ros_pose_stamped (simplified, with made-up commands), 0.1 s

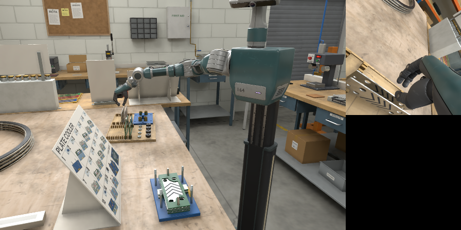R 189 -799 120, -7 -19 -98, 76 -65 7, 13, tips 15 32 125, 23 61 125, 6 61 125, -10 40 66, -21 39 60. Base. Camera 1009 479 545, -67 -67 -32, -71 71 0
pose: {position: {x: 0.1889, y: -0.7991, z: 0.1196}, orientation: {x: 0.904, y: 0.415, z: -0.072, w: 0.073}}
gripper: {position: 0.0135}
thumb: {thumb_x: 0.0149, thumb_y: 0.0324, thumb_z: 0.1247}
index: {index_x: 0.0234, index_y: 0.0609, index_z: 0.1252}
middle: {middle_x: 0.0063, middle_y: 0.0608, middle_z: 0.1255}
ring: {ring_x: -0.0099, ring_y: 0.0404, ring_z: 0.0661}
little: {little_x: -0.0212, little_y: 0.0390, little_z: 0.0596}
base: {forward: 0.0000, left: 0.0000, turn_left: 0.000}

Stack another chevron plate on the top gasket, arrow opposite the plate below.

pose: {position: {x: 0.1860, y: -0.8017, z: 0.1192}, orientation: {x: 0.908, y: 0.407, z: -0.068, w: 0.070}}
gripper: {position: 0.0139}
thumb: {thumb_x: 0.0149, thumb_y: 0.0323, thumb_z: 0.1247}
middle: {middle_x: 0.0063, middle_y: 0.0605, middle_z: 0.1255}
ring: {ring_x: -0.0100, ring_y: 0.0403, ring_z: 0.0652}
little: {little_x: -0.0209, little_y: 0.0389, little_z: 0.0597}
